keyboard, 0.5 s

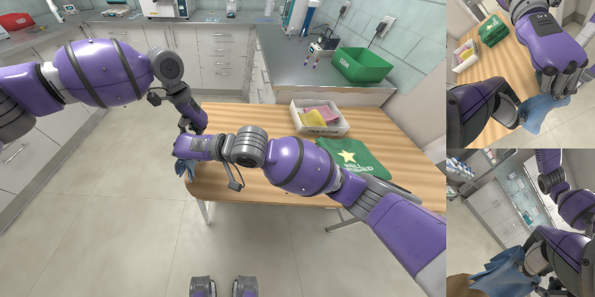R -115 365 258, -37 84 41, -91 -41 0, 0, tips 15 39 123, 16 59 124, 7 44 63, -11 43 56. L -116 366 338, -41 91 0, -91 -41 0, 0, tips 16 -37 123, 16 -58 124, 7 -45 63, -10 -44 56. Base. Head 0 52. Camera 1311, 0 78 62, 100 0 0

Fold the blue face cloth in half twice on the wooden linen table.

R> a6 f2 s14 j12 thumb 0 1 0 index 0 -1 0 L> a6 f2 s15 j12 thumb 0 -1 0
